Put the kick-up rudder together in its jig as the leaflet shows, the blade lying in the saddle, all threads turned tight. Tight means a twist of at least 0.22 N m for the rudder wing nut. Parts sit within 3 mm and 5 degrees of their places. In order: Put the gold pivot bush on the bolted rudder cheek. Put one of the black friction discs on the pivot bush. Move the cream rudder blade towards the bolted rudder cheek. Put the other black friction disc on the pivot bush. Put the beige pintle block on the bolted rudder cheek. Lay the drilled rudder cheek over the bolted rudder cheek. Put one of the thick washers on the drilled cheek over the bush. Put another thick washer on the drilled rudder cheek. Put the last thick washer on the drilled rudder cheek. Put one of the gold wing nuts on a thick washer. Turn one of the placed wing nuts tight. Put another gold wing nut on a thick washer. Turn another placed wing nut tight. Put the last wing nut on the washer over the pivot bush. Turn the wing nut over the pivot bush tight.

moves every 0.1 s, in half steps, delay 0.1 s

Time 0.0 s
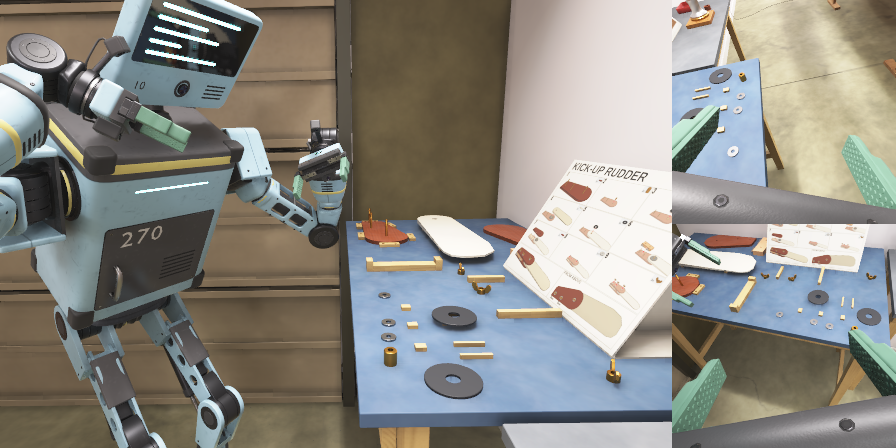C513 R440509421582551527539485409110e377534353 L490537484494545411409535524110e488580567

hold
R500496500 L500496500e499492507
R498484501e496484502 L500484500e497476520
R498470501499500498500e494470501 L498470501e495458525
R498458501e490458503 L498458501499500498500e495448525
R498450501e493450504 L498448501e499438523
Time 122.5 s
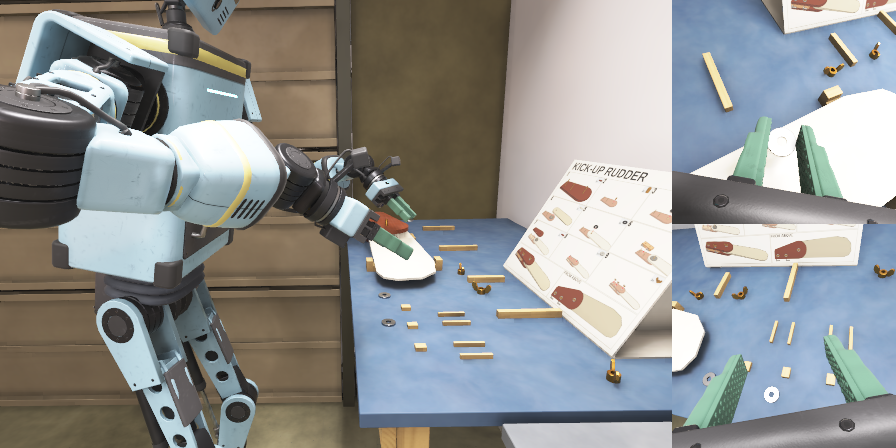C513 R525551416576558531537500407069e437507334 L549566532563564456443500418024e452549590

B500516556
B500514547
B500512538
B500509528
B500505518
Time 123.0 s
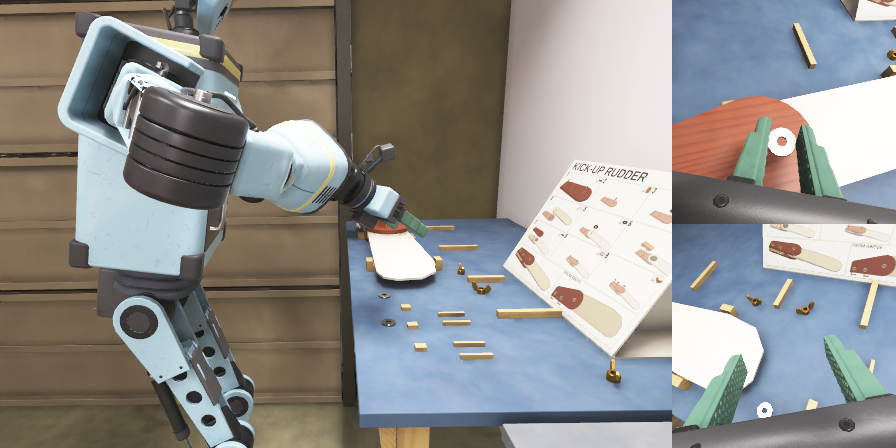C513 R534551447569558545555500416069e467507352 L535566565570564469460500409024e426549605

B500502508
hold
hold
hold
hold
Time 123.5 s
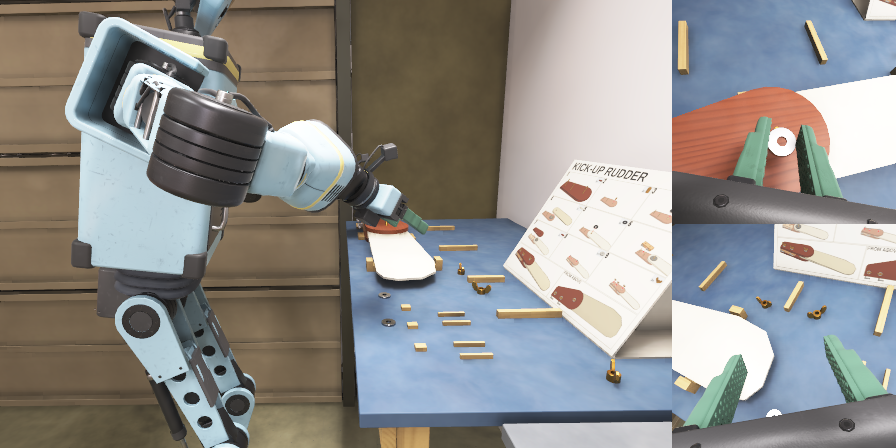C513 R535551449568557546556500417069e469507353 L534566567571564470461500408024e424549605

L516510496
L529520491
L526526493
L516526496
L506516499
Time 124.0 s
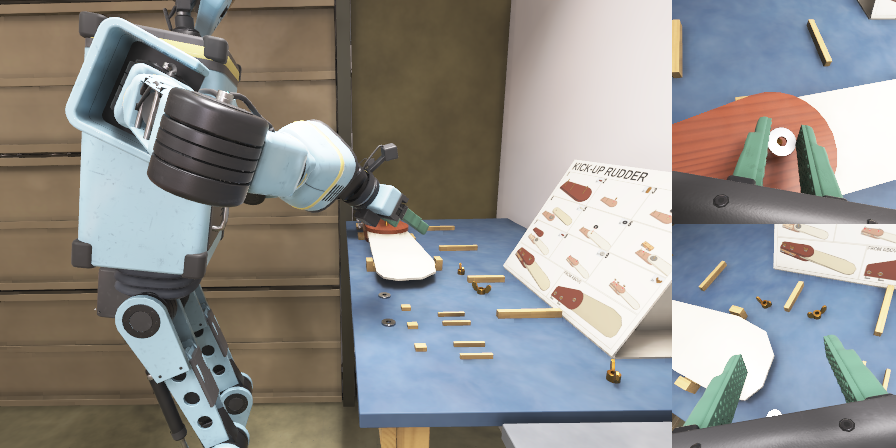C513 R535551449568557546556500417069e469507353 L539571566571564470461500408024e428551603

L502506499
L500502500
hold
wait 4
L502500499
hold
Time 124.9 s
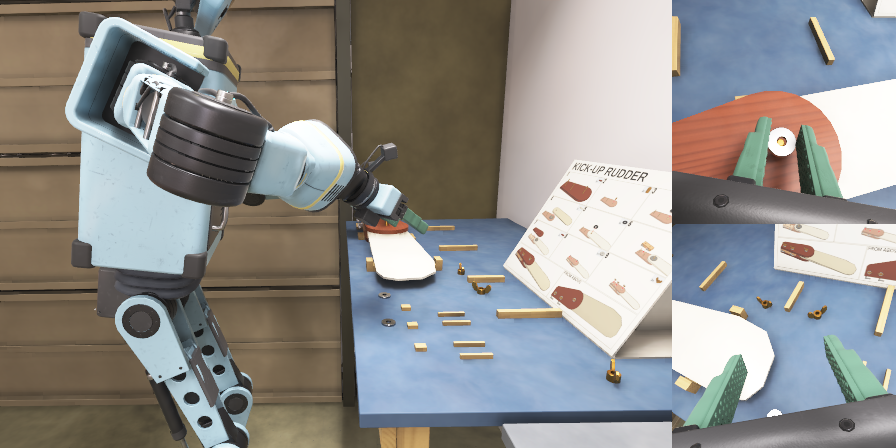C513 R535551449568557546556500417069e469507353 L540572566571564470461500408024e428552602

hold
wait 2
L500504500
L502506499
L502508499
L502510499
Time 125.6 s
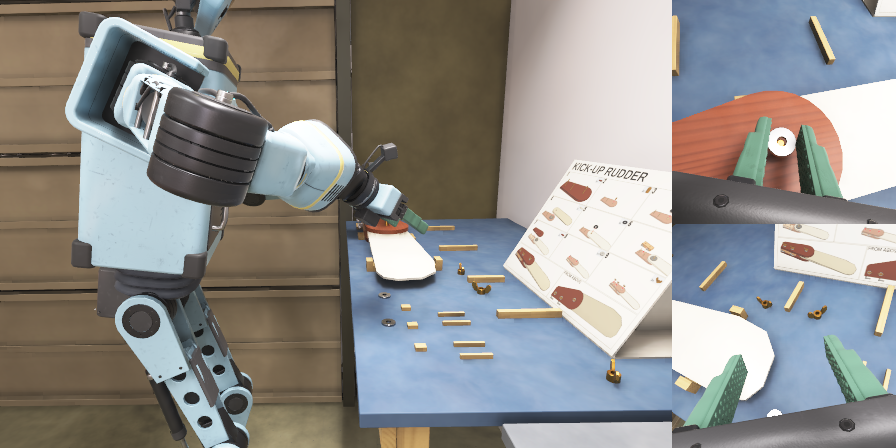C513 R535551449568557546556500417069e469507353 L540573566571564470461500408024e428552601

L500510500
L500506500
hold
hold
hold
